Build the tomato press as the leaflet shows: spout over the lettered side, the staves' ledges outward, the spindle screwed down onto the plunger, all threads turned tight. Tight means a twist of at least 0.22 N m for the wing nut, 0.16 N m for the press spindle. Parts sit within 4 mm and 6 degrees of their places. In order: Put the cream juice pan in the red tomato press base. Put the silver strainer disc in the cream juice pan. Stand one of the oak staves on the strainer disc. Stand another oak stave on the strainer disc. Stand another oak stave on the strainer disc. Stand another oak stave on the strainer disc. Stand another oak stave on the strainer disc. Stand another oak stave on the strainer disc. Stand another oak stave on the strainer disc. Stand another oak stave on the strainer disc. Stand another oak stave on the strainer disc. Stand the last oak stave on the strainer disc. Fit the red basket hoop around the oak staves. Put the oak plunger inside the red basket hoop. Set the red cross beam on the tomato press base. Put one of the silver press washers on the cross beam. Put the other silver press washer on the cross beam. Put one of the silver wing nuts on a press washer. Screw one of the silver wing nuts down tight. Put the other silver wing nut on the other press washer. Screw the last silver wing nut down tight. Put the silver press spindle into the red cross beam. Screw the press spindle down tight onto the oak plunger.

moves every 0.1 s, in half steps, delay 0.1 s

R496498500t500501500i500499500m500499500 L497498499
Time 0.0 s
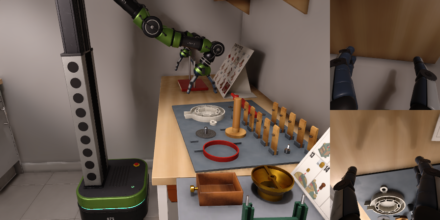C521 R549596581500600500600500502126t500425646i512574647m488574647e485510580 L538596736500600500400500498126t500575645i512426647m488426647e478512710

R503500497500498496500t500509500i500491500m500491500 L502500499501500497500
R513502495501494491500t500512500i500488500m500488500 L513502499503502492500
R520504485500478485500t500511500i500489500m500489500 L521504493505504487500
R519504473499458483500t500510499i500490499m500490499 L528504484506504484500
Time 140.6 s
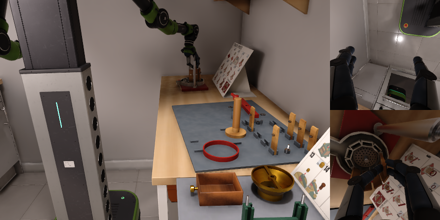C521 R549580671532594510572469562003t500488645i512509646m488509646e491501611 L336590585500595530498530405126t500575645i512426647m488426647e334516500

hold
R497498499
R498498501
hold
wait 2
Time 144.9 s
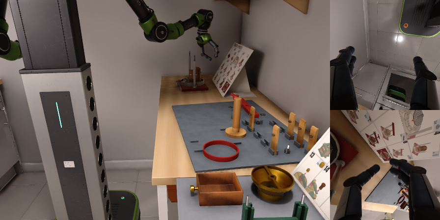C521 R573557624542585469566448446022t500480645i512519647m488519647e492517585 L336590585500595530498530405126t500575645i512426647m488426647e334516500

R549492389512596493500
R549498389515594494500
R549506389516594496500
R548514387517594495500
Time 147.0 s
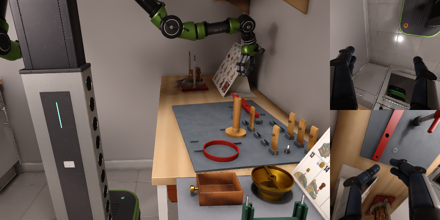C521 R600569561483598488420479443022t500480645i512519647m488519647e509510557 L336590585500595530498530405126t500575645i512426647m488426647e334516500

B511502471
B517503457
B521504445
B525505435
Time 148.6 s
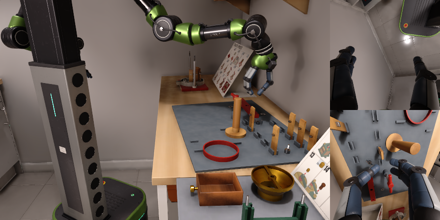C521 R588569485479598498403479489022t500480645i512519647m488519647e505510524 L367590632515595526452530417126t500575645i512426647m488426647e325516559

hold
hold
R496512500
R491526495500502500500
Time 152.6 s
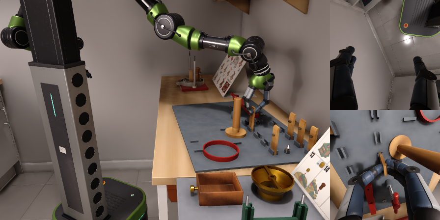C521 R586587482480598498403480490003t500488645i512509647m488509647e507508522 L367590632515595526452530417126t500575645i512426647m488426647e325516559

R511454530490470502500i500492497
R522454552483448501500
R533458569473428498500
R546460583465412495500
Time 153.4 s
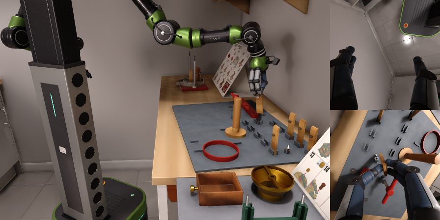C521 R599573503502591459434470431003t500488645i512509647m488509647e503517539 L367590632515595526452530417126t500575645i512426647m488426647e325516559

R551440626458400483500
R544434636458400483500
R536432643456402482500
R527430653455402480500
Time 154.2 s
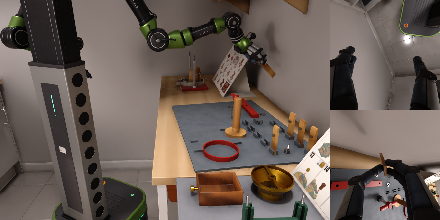C521 R614549553573558464518433428003t500488645i512509647m488509647e492525557 L367590632515595526452530417126t500575645i512426647m488426647e324516559

R514438674473428472500
R509440676478432473500
R501442678478432474500
R487446677477430481500
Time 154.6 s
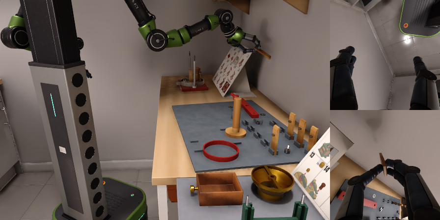C521 R617540580590543488531420449003t500488645i512509647m488509647e491525562 L367590632515595526452530417126t500575645i512426647m488426647e324516559

R473450674475428487500
R457456672473424492500
R443464669471422497500
R424480664470422500500
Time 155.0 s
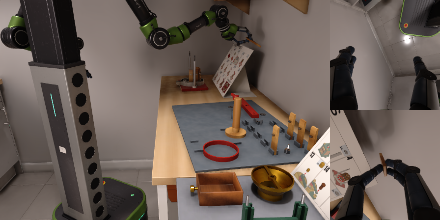C521 R613531615590535526540410482003t500488645i512509647m488509647e493522570 L367590632515595526452530417126t500575645i512426647m488426647e324516559

R410492659472422501500
R396508650473424503500
R386516643475424502500
R374522633477424503500
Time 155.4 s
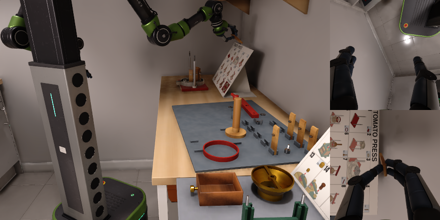C521 R598530644570543557541410517003t500488645i512509647m488509647e494520578 L367590632515595526452530417126t500575645i512426647m488426647e324516559

R366526625479424502500
R358526616480424504500
R351526606480422504500
R343526596482422503500
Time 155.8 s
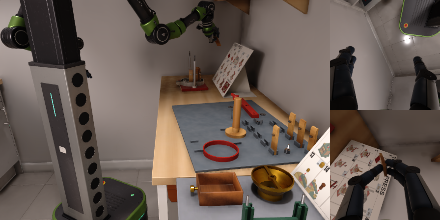C521 R577535663543551574531414541003t500488645i512509647m488509647e491520583 L367590632515595526452530417126t500575645i512426647m488426647e324516559

R338530585483422505500
R339540572481426506500
R344554557477432507500
R361584536468448507500
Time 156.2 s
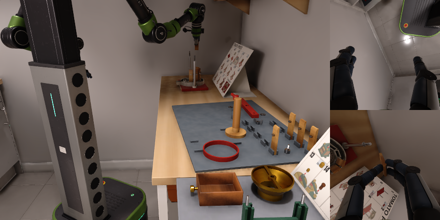C521 R549541679506561579509421560003t500488645i512509647m488509647e488519590 L367590632515595526452530417126t500575645i512426647m488426647e324516559

R387610515460468504500
R433630489448494496500
R478634468444516485500
R528612453444538476500
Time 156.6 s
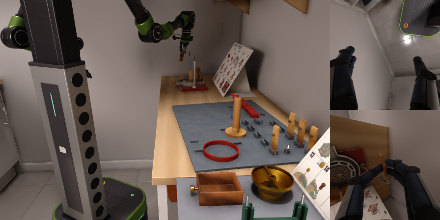C521 R529558683487577563495436577003t500488645i512509647m488509647e482519595 L367590632515595526452530417126t500575645i512426647m488426647e324516559

R562584446453550470500
R571550451465554473500
R557528461478546479500
R535510475490530487500
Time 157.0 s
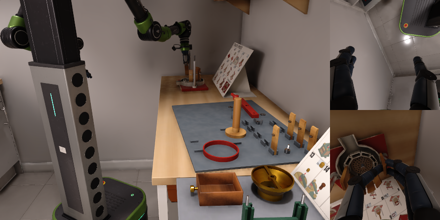C521 R537575675512592538510461592003t500488645i512509647m488509647e481516599 L367590632515595526452530417126t500575645i512426647m488426647e324516559

hold
hold
R499498498
hold
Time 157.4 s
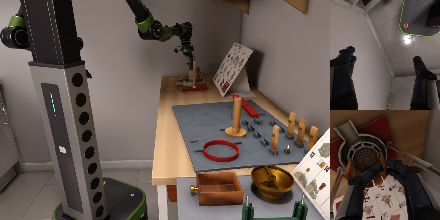C521 R541577672522592531520464591003t500488645i512509647m488509647e482516600 L367590632515595526452530417126t500575645i512426647m488426647e324516559

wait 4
R497498499
hold
R499500498
hold
hold
hold
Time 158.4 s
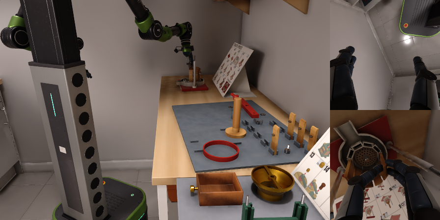C521 R542577672522592531520464591003t500488645i512509647m488509647e482516600 L367590632515595526452530417126t500575645i512426647m488426647e324516559

hold
R497498497
hold
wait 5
R506500500500502500500
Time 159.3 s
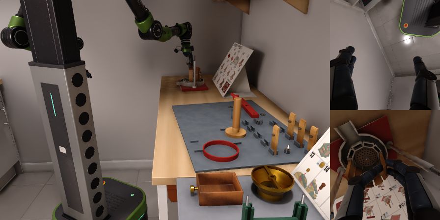C521 R541577672522592531520464591003t500488645i512509647m488509647e482516600 L367590632515595526452530417126t500575645i512426647m488426647e324516559

R513504499502504499500
R513504499
R506504498
R501502497500502500500
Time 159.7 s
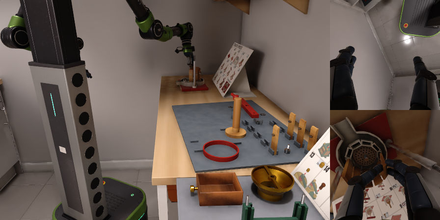C521 R543578672523592532521463591003t500488645i512509647m488509647e483515600 L367590632515595526452530417126t500575645i512426647m488426647e324516559

R498504496
R498504494
hold
R498502494
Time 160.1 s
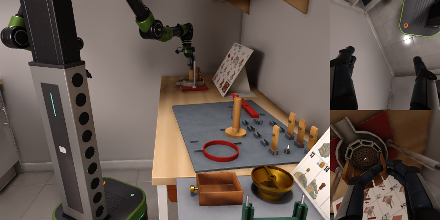C521 R543579671523592531522464591003t500488645i512509647m488509647e483515600 L367590632515595526452530417126t500575645i512426647m488426647e324516559

hold
R497502497
R495500498
R493500499
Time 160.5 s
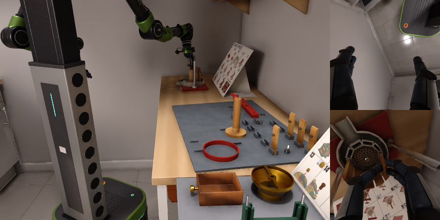C521 R543579671523592531522464591003t500488645i512509647m488509647e483515600 L367590632515595526452530417126t500575645i512426647m488426647e324516559

R493500503
R499502507502498504500
R504504509502498506500
R507502506
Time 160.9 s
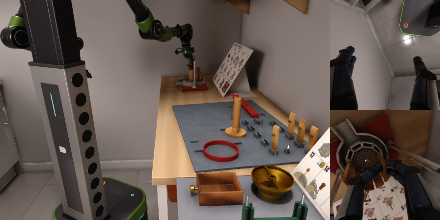C521 R543580672521592532522464591003t500488645i512509647m488509647e484514601 L367590632515595526452530417126t500575645i512426647m488426647e324516559

R503500503
hold
hold
hold
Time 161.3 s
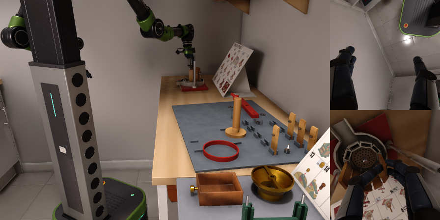C521 R543580673520592532522463590003t500489645i512509647m488509647e484514602 L367590632515595526452530417126t500575645i512426647m488426647e324516559

R508502503501498508500
R517508510504496516500
R522514510506496519500
R519516509504498516500
R512514504i500491496m500491496
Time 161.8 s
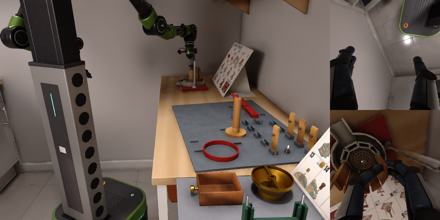C521 R545582674513593534523464590003t500489645i512509647m488509647e489509604 L367590632515595526452530417126t500575645i512426647m488426647e324516559

R503508501502500504500
hold
R497500499
hold
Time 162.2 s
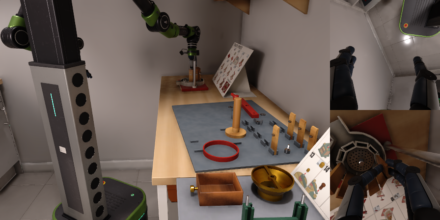C521 R547584675509593535524464590003t500489645i512509647m488510647e492506606 L367590632515595526452530417126t500575645i512426647m488426647e324516559

hold
hold
hold
Rt500506498i500492497m500492497
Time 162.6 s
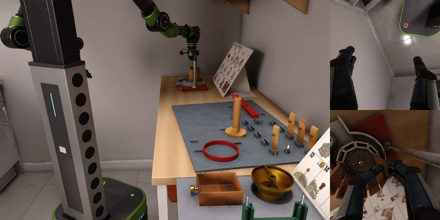C521 R547584675509593535524464590004t500488645i512510647m488510647e492506606 L367590632515595526452530417126t500575645i512426647m488426647e324516559

Rt500502499i500497499m500497499
Rt500499500i500501500m500501500
Rt500498500i500502500m500502500
Rt500497500i500503500m500503500
Rt500496500i500504500m500504500
Rt500492500i500508499m500508499
Rt500495500m500506499
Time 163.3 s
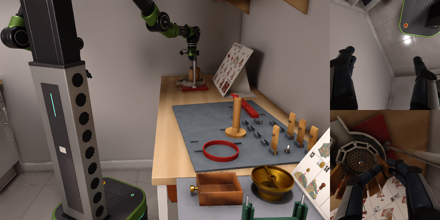C521 R547584675509593535524464590010t500486645i512513647m488513647e492506606 L367590632515595526452530417126t500575645i512426647m488426647e324516559

Rt500497501
Rt500499501i500502500
R499496498
R499488498
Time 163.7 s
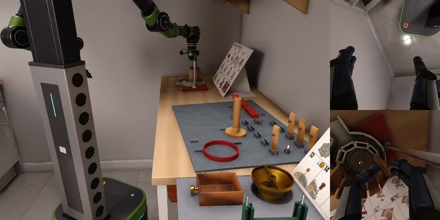C521 R547584675509593535524464590022t500480645i512519647m488519646e492506606 L367590632515595526452530417126t500575645i512426647m488426647e324516559

R499476498
R499466498
R501458497
R516454496502506499500
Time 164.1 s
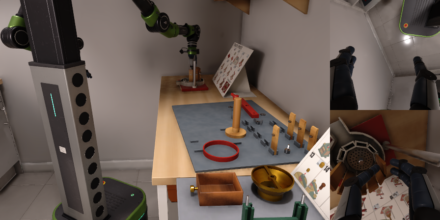C521 R547580675510593535524463590022t500480646i512519647m488519646e491507605 L367590632515595526452530417126t500575645i512426647m488426647e324516559

R534448494503516497500
R567434489505530496500
R593420483506542493500
R612414468508552492500
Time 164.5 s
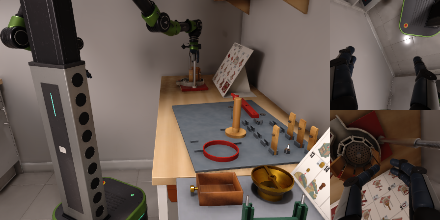C521 R552573674514592536531462587022t500480646i512519647m488519646e494506605 L367590632515595526452530417126t500575645i512426647m488426647e324516559

R620418450508558492500
R620434424510564492500
R611452403510566492500
R597476386510564492500
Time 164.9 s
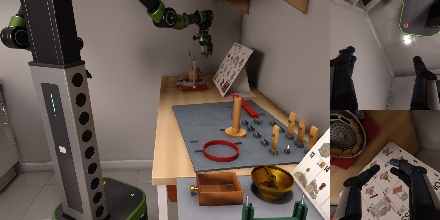C521 R573559667529590533555456571022t500480646i512519647m488519646e502501603 L367590632515595526452530417126t500575645i512426647m488426647e324516559

R581494382508558492500
R558504400506546493500
R536506426504532494500
R518502460503518497500
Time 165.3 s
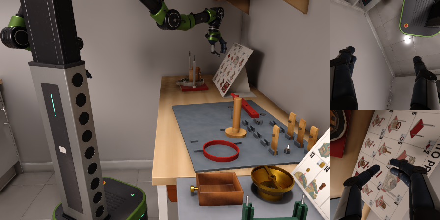C521 R589557647543587524574451545022t500480646i512519647m488519646e506504593 L367590632515595526452530417126t500575645i512426647m488426647e324516559

hold
R498498496
hold
hold
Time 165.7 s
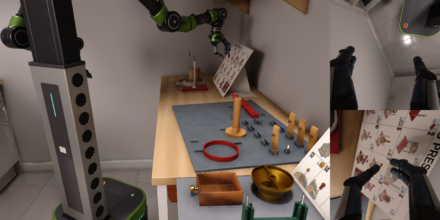C521 R591557642546586522577449539022t500480646i512519647m488519646e506506591 L367590632515595526452530417126t500575645i512426647m488426647e324516559

B499499500
B492495499
B479488499
B466480499
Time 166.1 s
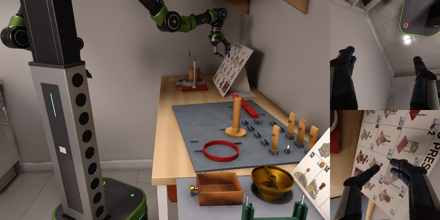C521 R591557642546586521577449539022t500480646i512519647m488519646e506506589 L367590632515596526452530417126t500575645i512426647m488426647e324516558

B459476498
R499496483502500499500 B459476498
R501498491 B466481498
B480488499
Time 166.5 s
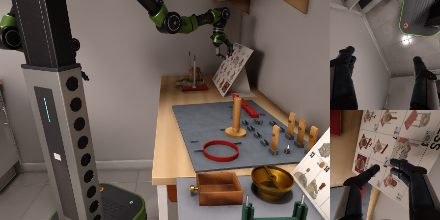C521 R591557621546586522577449538022t500480646i512519647m488519646e506507570 L367590612515595526452530418126t500575645i512426647m488426647e324515539

hold
hold
hold
hold
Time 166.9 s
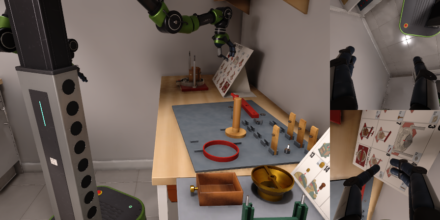C521 R592557615547586521577449538022t500480646i512519647m488519646e507506565 L368590607515595526452530418126t500575645i512426647m488426647e326516534

hold
hold
hold
hold
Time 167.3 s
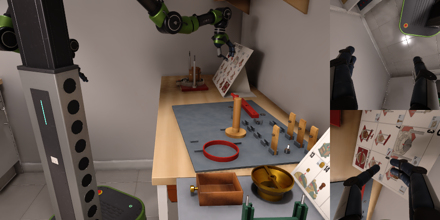C521 R592557615547586521577449538022t500480646i512519647m488519646e507506564 L368590607515595526452530418126t500575645i512426647m488426647e324516534

hold
hold
hold
hold
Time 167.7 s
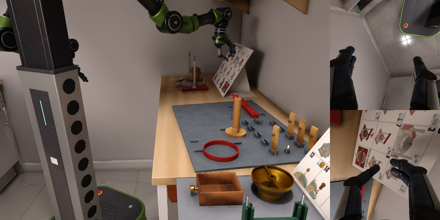C521 R592557616546586521577449538022t500480646i512519647m488519646e507506565 L368590608515595526452530418126t500575645i512426647m488426647e325516534

hold
R496506495e501508502 L498508496e501510502
R497522499e501522502 L497524499e501526502
R498544501e501538502 L498544501e501542502
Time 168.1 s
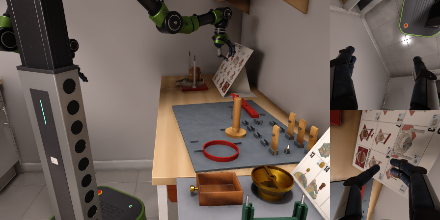C521 R592558616546586521577449538022t500480646i512519647m488519646e507507565 L368591607515595526452530418126t500575645i512426647m488426647e325517535

R499556503e501548502 L498558501e503552501
R498560501e500552500 L498562501e501554502
R497556499e500554500 L497560499e501554502
R497552497e500554500 L497554499e500554500
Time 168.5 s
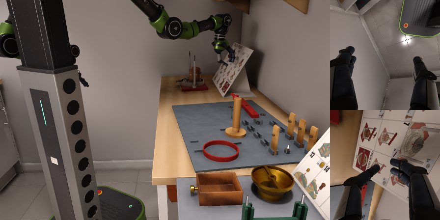C521 R592566616546586521577449538022t500480646i512519647m488519646e507514565 L368599608515595526452530418126t500575645i512426647m488426647e325524535

R497548497e500554500 L497552497e500554500
R497544499e500552500 L497546499e500554500
R497534499e501548502 L497536499e499550498
hold
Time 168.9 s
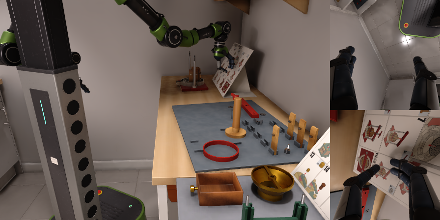C521 R592576616546586521577449538022t500480646i512519647m488519646e507525565 L368610607515595526452530418126t500575645i512426647m488426647e325535535

R497506499
L497502499
hold
hold
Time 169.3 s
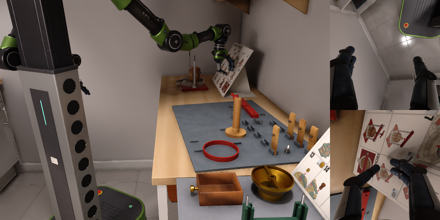C521 R592578616546586521577449538022t500480646i512519647m488519646e507527565 L368611607515595526452530418126t500575645i512426647m488426647e325537534

hold
R499498481502510499500
R497498458504524498500
R498498416507546495500
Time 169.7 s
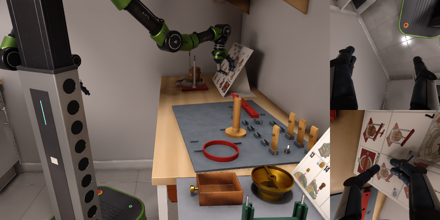C521 R592578613548586519579448534022t500480646i512519647m488519646e506528563 L368611608515595526452530418126t500575645i512426647m488426647e325537534

R496498382508564494500
R496498356511580495500
R496496341511588495500
R497496337512592497500
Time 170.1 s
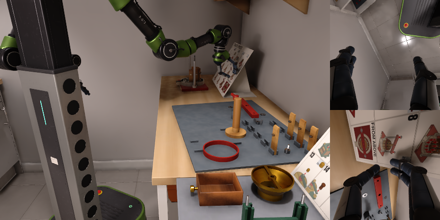C521 R592578591555584502583445495022t500480646i512519647m488519646e500538552 L368611607515595526452530418126t500575645i512426647m488426647e325537534

R496498335514592496500
R497498337514594498500
R496498335514594498500
R496496335515594500500
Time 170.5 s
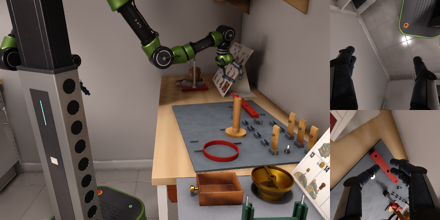C521 R592578562550584479566447447022t500480646i512519647m488519646e495543541 L368611607515595526452530418126t500575645i512426647m488426647e325537534

R498496334516594502500
R498496334518594501500
R500496333520594502500
R498496334520594502500
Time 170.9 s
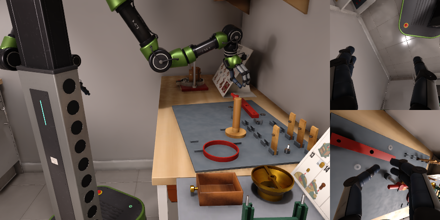C521 R591577533533587464527455415022t500480646i512519647m488519646e495544531 L368611607515595526452530418126t500575645i512426647m488426647e325537534

R500496335523594503500
R500496335523594503500
R500496333525594503500
R498496334527592502500
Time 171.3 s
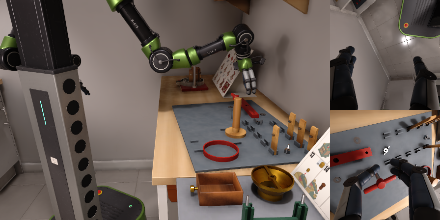C521 R591577508513593464483467407022t500480646i512519647m488519646e498542523 L368611607515595526452530418126t500575645i512426647m488426647e325537534

R497494332527592502500
R497494332529590501500
R497496332531590502500
R497496332534590499500
